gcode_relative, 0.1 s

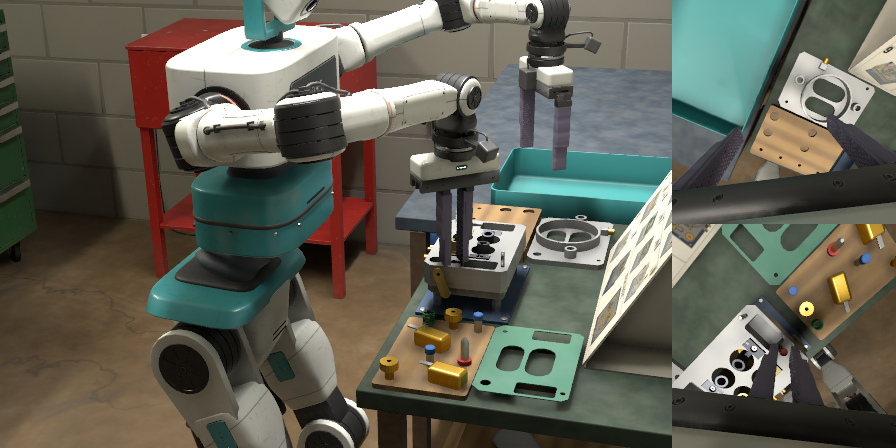R 421 -125 99, 0 -1 -100, -77 -64 1, 18. L 483 261 148, 0 0 -100, 59 -81 0, 128. Base. Camera 826 -1628 794, -34 86 -38, 93 36 -4

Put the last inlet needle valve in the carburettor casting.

T1 G91 G1 X0.0 Y0.0 Z0.0 A0.0 B0.0 C0.0 S25.8
